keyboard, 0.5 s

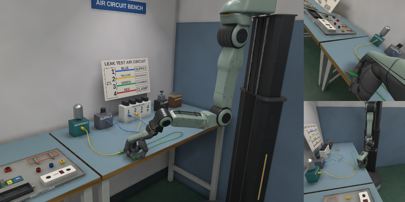R -68 597 1021, -6 99 -13, -91 0 42, 0, tips 22 43 127, 25 68 129, 8 52 80, -13 49 72. Base. Camera 1413, 1 28 96, 100 -3 0

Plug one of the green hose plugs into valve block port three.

> d4 r36 w24 k1 e5 l1 middle 0 1 -4 ring 0 2 -4
